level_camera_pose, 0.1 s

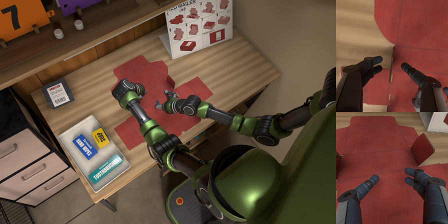R 75 1233 647, -24 70 67, 87 -15 48, 56, tips 0 -37 145, 12 36 147, -12 36 147. L -75 1209 619, -8 99 11, 80 0 60, 41, tips 0 29 146, 12 -29 147, -12 -29 147. Base. Camera 2094, 7 90 42, 100 -8 0
R519808412476570567587485548056t500500500i500500500m500500500 L481802405492599511580500560041t500500500i500500500m500500500 B500500500

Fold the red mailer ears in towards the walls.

R519811412476570567587485547056 L481808405492599511580500560032t500495500i500505500m500505500
